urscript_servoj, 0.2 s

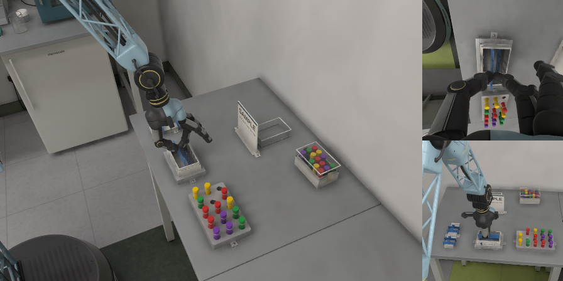R joints 14 35 -5 117 1 19 -12, 647 -196 99, 14 -9 -99, 98 -11 15, 0, tips 0 -10 175, 30 94 177, 0 10 177, -30 96 176. Torso joints 582. Base. Camera 349 -1009 910, 34 65 -68, 86 -50 -5
servoj([0.2363, 0.6068, -0.0829, 2.0456, 0.0155, 0.3325, -0.2009])
rq_move(255)
set_thumb([0.000, -0.010, 0.175])
set_index([0.030, 0.094, 0.177])
set_middle([0.000, 0.010, 0.177])
set_ring([-0.030, 0.096, 0.176])
set_torso([0.582])
set_base([0.000, 0.000, 0.0000])

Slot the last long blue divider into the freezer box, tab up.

servoj([0.2991, 0.6126, -0.0266, 2.0380, 0.0401, 0.3440, -0.2393])
set_thumb([0.000, -0.002, 0.172])
set_middle([0.000, -0.002, 0.172])
set_base([0.000, 0.000, 0.0001])
